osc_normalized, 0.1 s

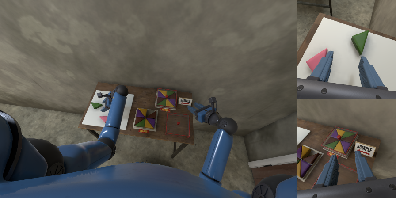R 491 -198 194, 69 44 -58, 54 -84 0, 38. L 484 364 79, -10 65 -75, 99 14 -1, 56. Base. Camera 99 9 855, 53 7 -85, 13 -99 0

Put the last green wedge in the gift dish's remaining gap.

[0.000, 0.000, 0.000, 0.000, 0.000, 0.000, 0.20, 0.026, 0.117, -0.003, 0.085, 0.001, -0.071, -0.20, 0.000, 0.000, 0.000]
